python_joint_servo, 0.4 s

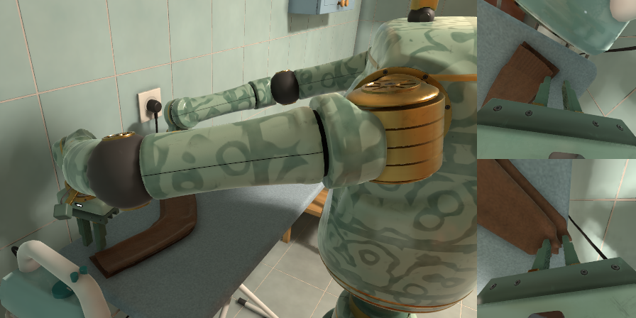R joints 74 10 -84 59 88 -89 -20, 591 -69 906, 20 0 -98, 97 12 19, 24. L joints 83 29 -98 63 111 -86 -23, 576 239 912, 2 1 -100, 99 13 2, 24. Torso joints 389. Base. Camera 41 662 1416, 38 -81 -44, -90 -44 3
right.servo_j([1.294, 0.170, -1.461, 1.025, 1.541, -1.550, -0.348])
right.gripper.move(0.024)
left.servo_j([1.448, 0.511, -1.713, 1.091, 1.940, -1.502, -0.400])
left.gripper.move(0.024)
torso.move(0.389)
base.move(0.000, 0.000, 0.000)

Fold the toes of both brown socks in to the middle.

right.servo_j([1.311, 0.216, -1.458, 1.126, 1.571, -1.596, -0.215])
right.gripper.move(0.029)
left.servo_j([1.488, 0.559, -1.697, 1.183, 1.960, -1.550, -0.694])
left.gripper.move(0.026)
torso.move(0.391)
